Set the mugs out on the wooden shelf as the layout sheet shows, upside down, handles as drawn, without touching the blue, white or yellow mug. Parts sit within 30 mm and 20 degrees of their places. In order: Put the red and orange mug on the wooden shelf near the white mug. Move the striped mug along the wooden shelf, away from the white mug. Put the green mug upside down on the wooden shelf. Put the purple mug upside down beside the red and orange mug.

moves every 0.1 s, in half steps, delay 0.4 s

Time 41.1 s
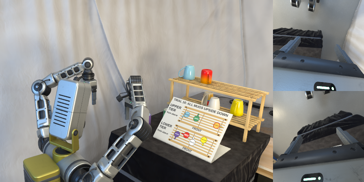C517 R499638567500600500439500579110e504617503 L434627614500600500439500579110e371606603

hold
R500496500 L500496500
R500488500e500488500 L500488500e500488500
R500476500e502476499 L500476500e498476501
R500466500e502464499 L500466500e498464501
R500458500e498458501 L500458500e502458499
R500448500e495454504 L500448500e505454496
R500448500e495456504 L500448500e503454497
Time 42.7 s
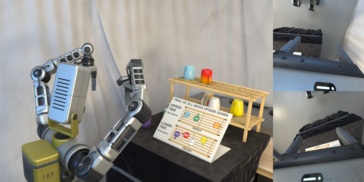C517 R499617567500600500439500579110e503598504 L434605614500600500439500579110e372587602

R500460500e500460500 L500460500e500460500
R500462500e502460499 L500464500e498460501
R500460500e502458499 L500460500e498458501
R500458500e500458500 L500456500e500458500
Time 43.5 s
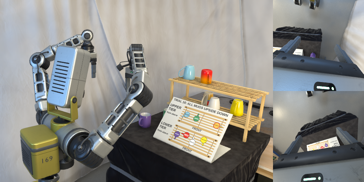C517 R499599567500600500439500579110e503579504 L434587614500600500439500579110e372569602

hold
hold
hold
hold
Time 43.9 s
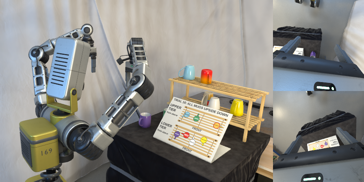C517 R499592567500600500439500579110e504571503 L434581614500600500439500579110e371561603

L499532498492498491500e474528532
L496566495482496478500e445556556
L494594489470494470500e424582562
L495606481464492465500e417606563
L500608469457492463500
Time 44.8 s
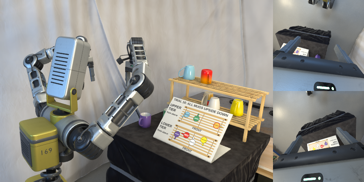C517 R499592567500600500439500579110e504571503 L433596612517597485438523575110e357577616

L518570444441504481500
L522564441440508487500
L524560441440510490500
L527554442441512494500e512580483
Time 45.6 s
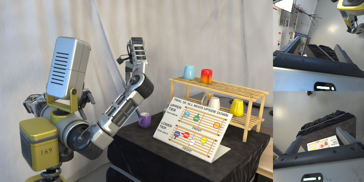C517 R499592567500600500439500579110e504571503 L439635589546540420457588519110e348641626

R500500500 L538544448445526509500
L542540450446530510500
L543538452449532511500
L544538453450534512500
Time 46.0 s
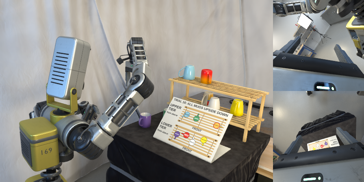C517 R499592567500600500439500579110e504571503 L446646577534500406457589484110e357661622

L546536455452534514500e591566415
L545532458455536511500e593556406
L544526462458536509500e589536419
L537520470467528507500
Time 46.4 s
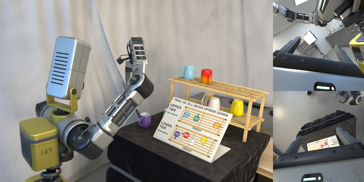C517 R499592567500600500439500579110e504571503 L455654566515463408444574462110e375681611

L526514478478520505500
L512506490490510503500
hold
hold
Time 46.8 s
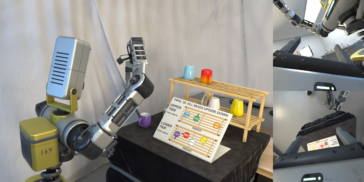C517 R499592567500600500439500579110e504571503 L464661557496434425427554457110e395692593

L501500502500500500500
hold
L500500500 B500500501
B500500505
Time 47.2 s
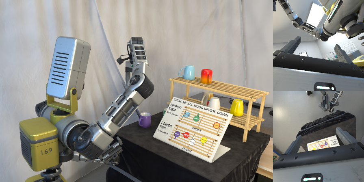C517 R499592567500600500439500579110e504571503 L468663554491426433422547459110e401693588

B500500511
B500500518
B500500524
B500500529
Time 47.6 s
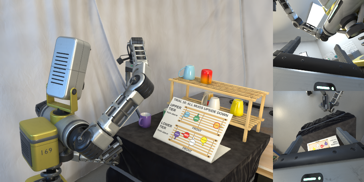C517 R499592567500600500439500579110e504571503 L468663554491426433422547459110e401693588

R498500501 B500500534
B500500540
B500500545
L498500501 B500500550
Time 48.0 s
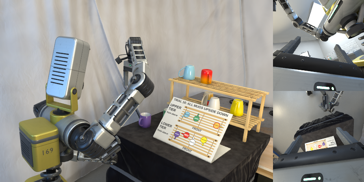C517 R497592571500600500435500576110e504571508 L466663557494426433424547455110e398693588

B500500555
B500500560
B500500564
R498500501 B500500568
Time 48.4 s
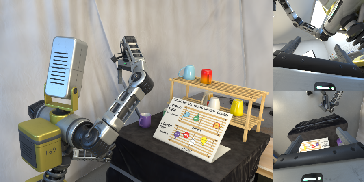C517 R490592580500600500428500569110e505571519 L461663562501426432429547448110e389693585

B500500571
B500500574
B500500577
L500500500500498500500 B500500580
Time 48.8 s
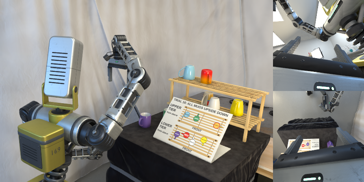C517 R476592593500600500416500554110e502571535 L451663570514426434441547435110e377693580

B500500582
B500500583
B500500585
B500500586
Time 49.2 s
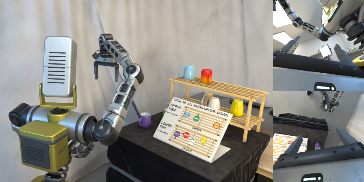C517 R457592606500600500406500534110e495571554 L438663577528426439457547423110e363693570

B500500586
B500500586
B500500585
B500500585
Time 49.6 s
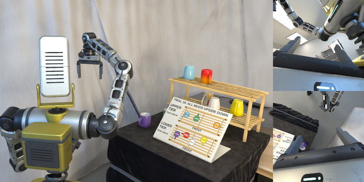C517 R433592614500600500400500509110e483571574 L421663582543426448478547415110e351693556

B500500584
B500500582
B500500579
B500500577
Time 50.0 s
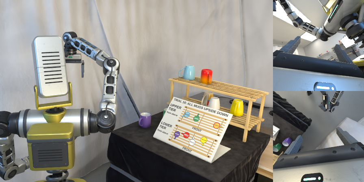C517 R407592616500600500401500483110e465571590 L404663582555426461501547412110e342693539

B500500575
B500500571
B500500567
B500500564
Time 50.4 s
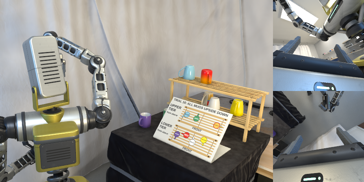C517 R382592611500600500409500460110e445571600 L388663577563426476522547415110e339693521

B500500560
B500500555
B500500550
R501500502 B500500545
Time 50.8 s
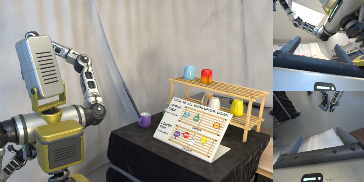C517 R362592602500600500419500441110e426571605 L375663570567426490540547421110e339693504

B500500540
L500500500500502500500 B500500535
B500500529
L501500502 B500500523
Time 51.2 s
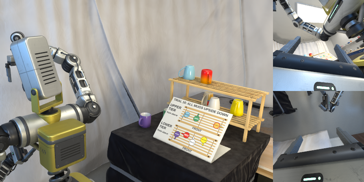C517 R348592592500600500431500428110e411571606 L366663563568426502553547429110e342693492

B500500518
R501500502 B500500512
B500500506
hold
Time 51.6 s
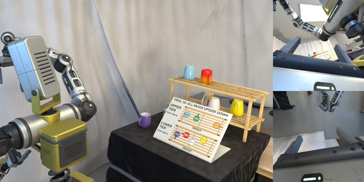C517 R340592585500600500439500421110e401571606 L361663558567426508560547435110e345693485

hold
hold
hold
B502500498
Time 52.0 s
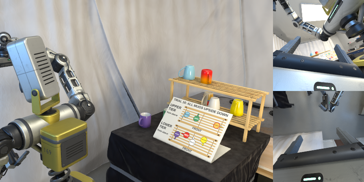C517 R338592582500600500442500419110e397571605 L360663556567426511562547437110e346693482

B507500493
B513500485
B520500478
B526499471
B532499464
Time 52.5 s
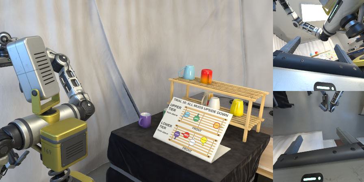C517 R338592583500600500442500419110e397571606 L359663556567426511562547437110e346693483

B538498458
R500500503 B544498452
L500500503 B548498446
B552497441
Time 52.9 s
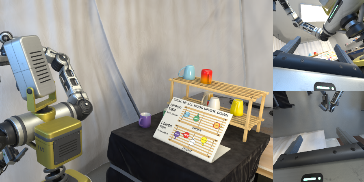C517 R335592594500600500436500423110e397571611 L355663566567426506557547433110e338693492

B557497437
B561496432
R500502503 B564496428
B567495425
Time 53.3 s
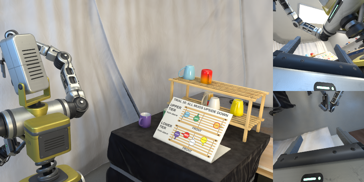C517 R333592617500600500425500434110e396571624 L348663586567426495546547425110e321693514

B570495422
B571495420
B572495419
B573494418
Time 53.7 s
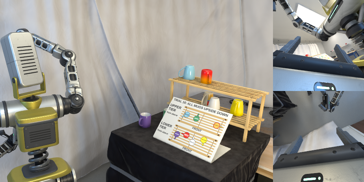C517 R335592645500600500414500448110e399571642 L345663612566426483532547418110e303693550

B574494418
B573494418
B572495419
L502500499 B570495421
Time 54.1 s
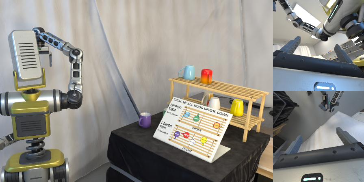C517 R348592685500600500404500473110e407571663 L348663650559426466509547412110e292693596

B568495423
R502500499 B566495426
B563496430
B559497434
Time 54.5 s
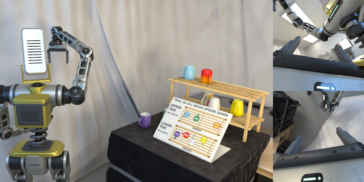C517 R368592717500600500400500498110e420571681 L360663684549426453487547413110e292693645

B555497438
B551497443
B546498449
B541499454
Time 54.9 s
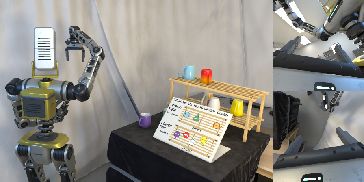C517 R392592741500600500402500520110e436571694 L377663710537426443468547418110e303693688

B535499460
L499500498 B530499467
B524499474
R497500500 B517500481
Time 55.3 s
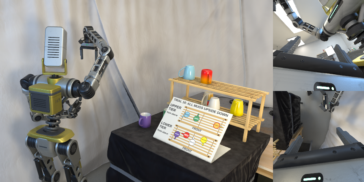C517 R414592755500600500407500536110e450571702 L394663727527426438455547424110e317693719

B510500488
R496498498 B505500495
hold
L498500501
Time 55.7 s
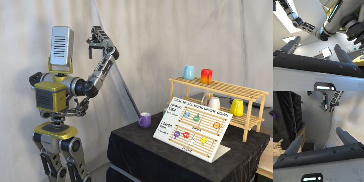C517 R427592761500600500410500544110e459571706 L404664736521426436448547429110e329693736

hold
hold
hold
B501500499
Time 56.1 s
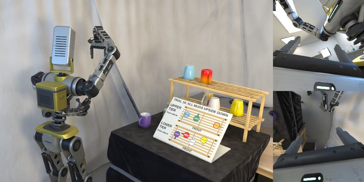C517 R429592762500600500411500546110e460571706 L406664737520426435447547429110e331693739

B506500497
B514500494
B523500490
B531500486
B537499482
B544499479
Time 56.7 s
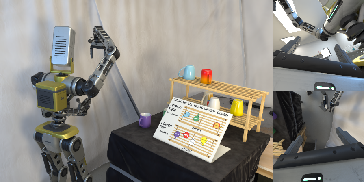C517 R429592762500600500411500546110e461571707 L406663737520426435447547430110e332693740

B550499477
B555499474
B560498472
R502500499 B564498470
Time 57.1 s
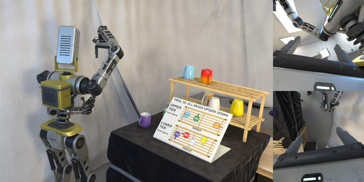C517 R438592771500600500413500549110e468571714 L414663747518426435444547432110e340693753

B567498468
B570498467
B571498467
B572498466
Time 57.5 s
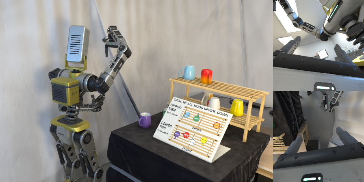C517 R457592786500600500417500556110e482571727 L431663764513426433439547436110e357693776

B571498466
B570498467
B568498468
B565498469
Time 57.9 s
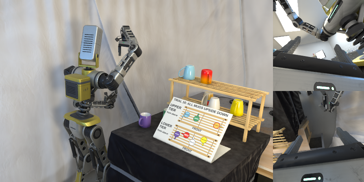C517 R482592804500600500423500564110e501571743 L454663784506426433433547443110e382693803

B561498471
B557498474
B552499476
B545499479
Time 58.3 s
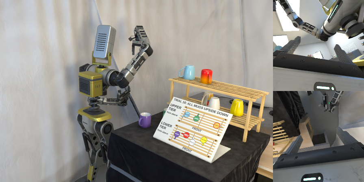C517 R509592819500600500430500571110e522571756 L480664802499426432428547450110e410693828

B538499482
B532500485
B525500488
R498500501 B517500492
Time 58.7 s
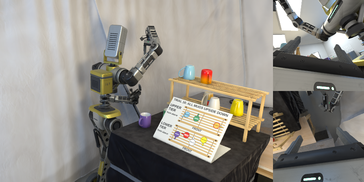C517 R533592829500600500436500577110e540571765 L502664815494426433424547456110e434693846

B509500496
hold
hold
hold
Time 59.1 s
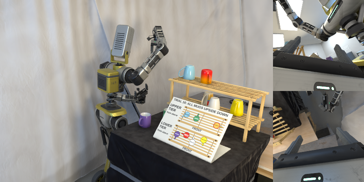C517 R547592834500600500440500580110e551571770 L515664821490426433422547459110e449693856

hold
hold
R517504489508516501494e507492468
R537506475515532503500e518492436
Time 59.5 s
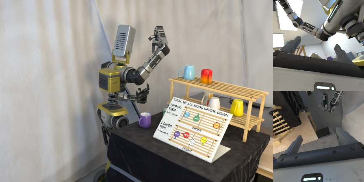C517 R549592835500600500440500580110e553571771 L517663822490426433421547460110e451693857

R554506461521546504500
R563504457524554504500
R570500453525558505500
R572496449523560507500
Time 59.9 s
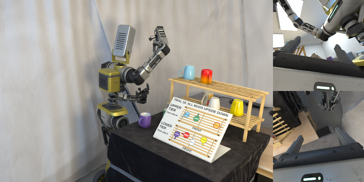C517 R551593833500600504447497585104e553570768 L517664822490426433421547460110e451693857

R575492446522562508500e512514420
R577486445519562508500e505512427
R577484442519560508500e502514436
R577482440518560509500
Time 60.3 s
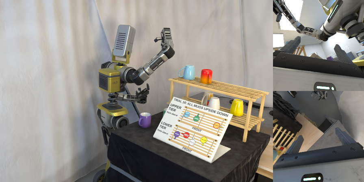C517 R565593823502598521484479597104e559572750 L517663822490426433421547460110e451693857

R580482437516562510500
R580480437516562510500
R578482434516562510500
R577482430514562511500e492508465
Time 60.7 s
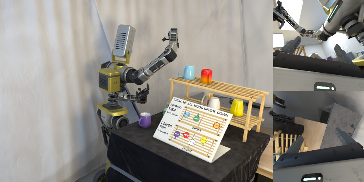C517 R581591811509594534530465589104e561575734 L517664822490426433421547460110e451693857

R574486426516562513500e496510470
R571488426516562513500
R569492423513562513500
R563494420511562514500
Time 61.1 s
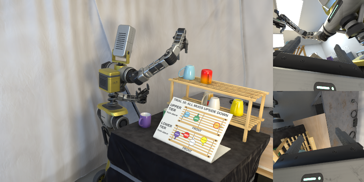C517 R598586797518590539569460560104e561579724 L517663822490426433421547460110e451693857

R557496415513562515500
R550500410511562517500
R544504405511562517500
R535508401510560518500
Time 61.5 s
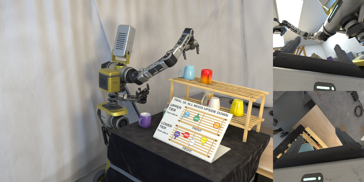C517 R614584780527588538592464517104e560581719 L517664822490426433421547460110e451693857

R526510396511560520500
R518514392509560521500e488504476
R507516388506560521500
R498516393504556520500
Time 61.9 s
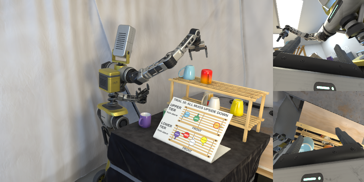C517 R624585760532589532593477471104e560583715 L517664822490426433421547460110e451693857

R493514413504544517500
R492510437503532513500
R495506465501516507500
hold
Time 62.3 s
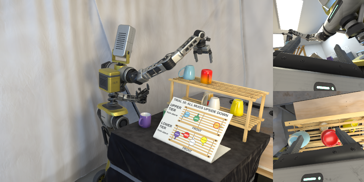C517 R626588736531592524573493432104e557585710 L517663822490426433421547460110e451693857

hold
hold
R506514501
R514532501
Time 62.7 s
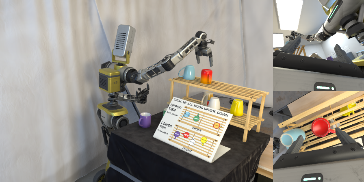C517 R625589725528594521558501419104e556586707 L517663822490426433421547460110e451693857

R520546502
R521552504
R517550505
R514544507
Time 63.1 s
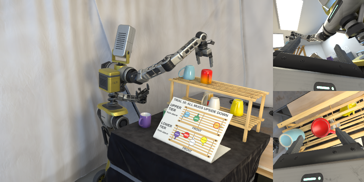C517 R626592725528594520558500419104e557587707 L517663822490426433421547460110e451693857

R509532508
R505520506
hold
R500502500
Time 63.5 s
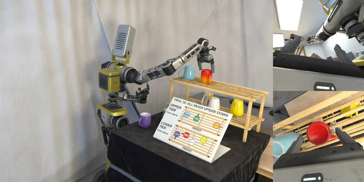C517 R630601725528594520558500419104e558593703 L517663822490426433421547460110e451693857

R500500500500500500460
R500500500500500500460
R500500500500500500460
R500500500500500500490
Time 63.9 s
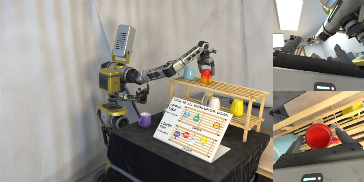C517 R631606727528594520558500419104e558596702 L517663822490426433421547460110e451693857

R500498500500500500490
R500490500500500500490
R500478500
R498464501
R498458501
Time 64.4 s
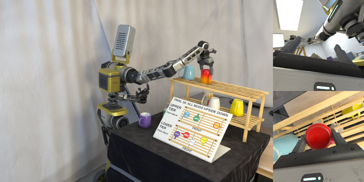C517 R631606726528594520558500419076e558596702 L517663822490426433421547460110e451693857

R498460501
R498470501
R500482500
hold
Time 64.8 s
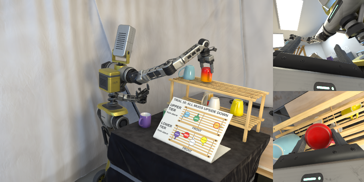C517 R631601726528594520559500419076e559593704 L517663822490426433421547460110e451693857

hold
hold
L496478501511494488500
L493452504524490478500
